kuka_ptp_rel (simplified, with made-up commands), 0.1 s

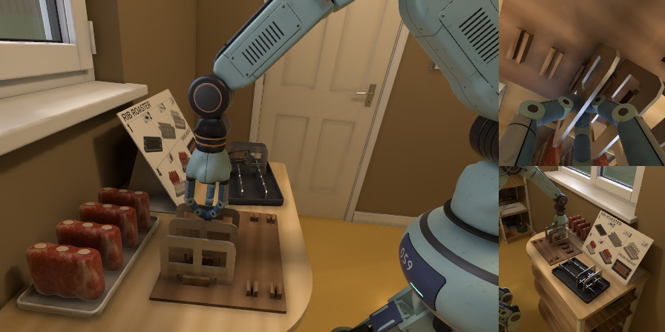R joints 4 36 94 1 42 -95, 521 -36 100, 0 0 -100, 0 100 0, 0, tips 0 -10 146, 4 4 145, -6 4 144. Torso joints 277. Base. Camera 445 455 435, -1 -92 -40, -99 -4 10

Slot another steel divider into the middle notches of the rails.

PTP_REL {A1 0.01, A2 -0.62, A3 -0.14, A4 -0.02, A5 0.77, A6 0.01}
GRIP(32.5)
SET_middle({middle_x -0.7, middle_y 0.4, middle_z 1.0})
